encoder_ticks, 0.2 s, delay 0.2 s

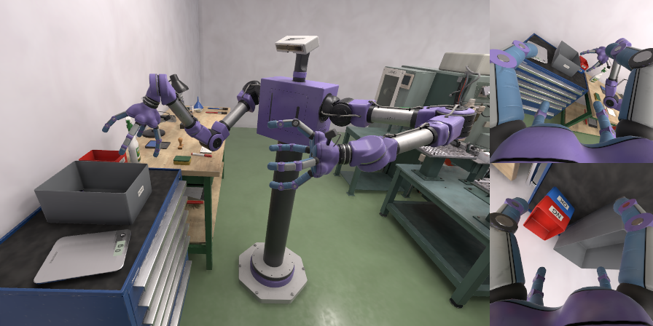R joints 50 4 92 54 -160 12, 719 -370 212, 39 -32 -86, 70 71 6, 195, tips 0 -108 178, 108 0 179, 0 107 179, -107 0 179. L joints -5 98 119 -4 32 -110, 585 247 314, 55 -83 -13, -5 -19 98, 164, tips 0 92 178, 92 0 179, 0 -92 179, -92 0 179. Camera 1136 573 610, -70 -55 -46, -64 77 5
2622,2095,3099,2659,232,2185,195,0,-108,178,108,0,179,0,107,179,-107,0,179,1989,3163,3399,2003,2409,796,164,0,92,178,92,0,179,0,-92,179,-92,0,179

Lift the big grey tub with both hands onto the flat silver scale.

2594,2029,3146,2537,280,2001,195,0,-109,178,108,0,179,0,107,179,-108,0,179,1969,2965,3469,2166,2171,721,164,0,92,178,91,0,179,0,-92,179,-91,0,179
